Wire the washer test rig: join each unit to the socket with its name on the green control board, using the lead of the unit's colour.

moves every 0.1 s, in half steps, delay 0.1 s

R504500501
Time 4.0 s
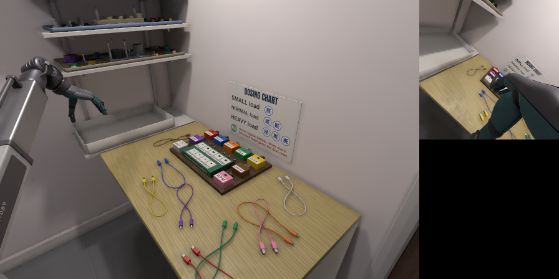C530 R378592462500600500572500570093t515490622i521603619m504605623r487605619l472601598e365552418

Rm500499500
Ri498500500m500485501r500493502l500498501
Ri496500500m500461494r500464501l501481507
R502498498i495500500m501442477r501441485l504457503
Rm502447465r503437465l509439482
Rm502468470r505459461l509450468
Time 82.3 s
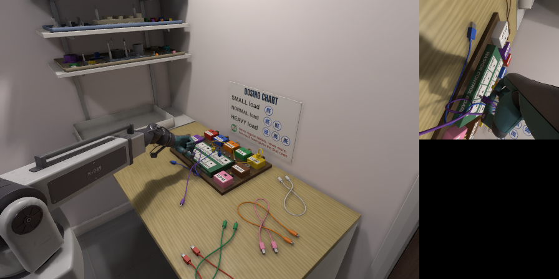C530 R483648472580554475515523596000t518538604i519559603m507533570r492529564l483531556e432608436

R548492534510522476500
R542496530509520478500
R535502526506516481500
R525516516505510487500
R513526507t505529469i506474479
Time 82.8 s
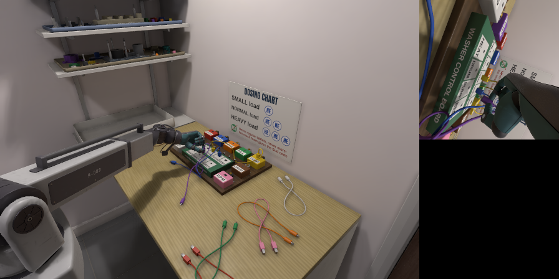C530 R494647480584540463536510593000t518538604i519559603m507533570r492529564l483531556e436615450

R508524502500502498500t505527473i506477483m500499499r500499498l500500499
R504516499t504524477i504480487m500499498r500499497l500500498
R502510498t503521481i503484491
Rt503518484i503488494
Ri502487493m500500501l501500501
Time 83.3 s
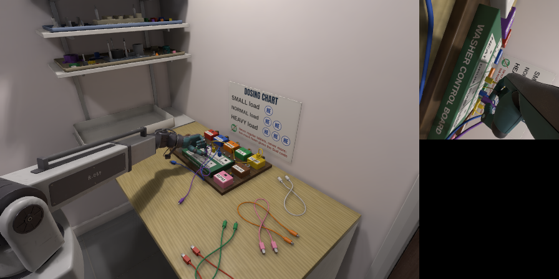C530 R496651481584538461539508592000t518538605i519559604m507532568r492528562l483531554e436621452

Rr499501500l501500502
hold
hold
hold
hold
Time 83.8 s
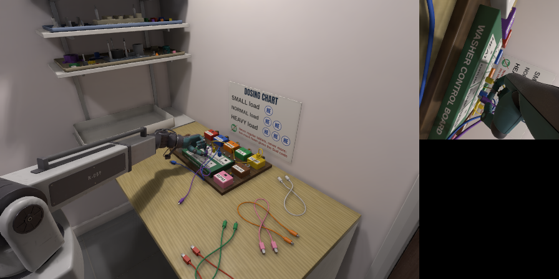C530 R496651481584538461539508592000t519539604i522559605m507532569r492529563l483531555e436621452

R502504498504500499500
R502506498509500496500
R502508498512500494500
R502510498512498494500
R503512497
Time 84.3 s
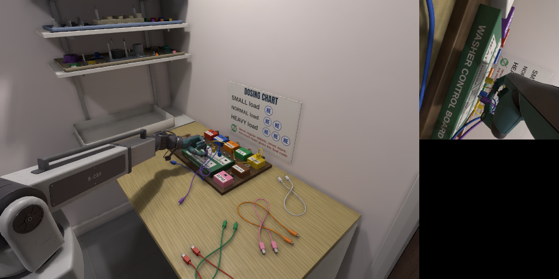C530 R496652481585538463539502592000t519539604i522559605m507532569r492529563l483531555e436623451

R503512497504500499500
R502512500
R500510502
R498508502
R496508501t503520482i501482488m500501501l500500502
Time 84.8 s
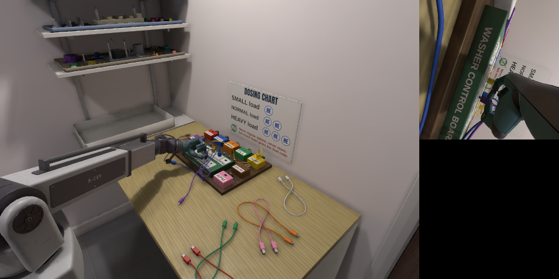C530 R496655481586537465538498592000t518539604i522559605m507532569r492529563l483531555e435627450

Rt504522479i502480485
Rt505525476i503477482
Rt506527472i506475479r500500499
Rt506529468i507473476
Rt506530467i508473474
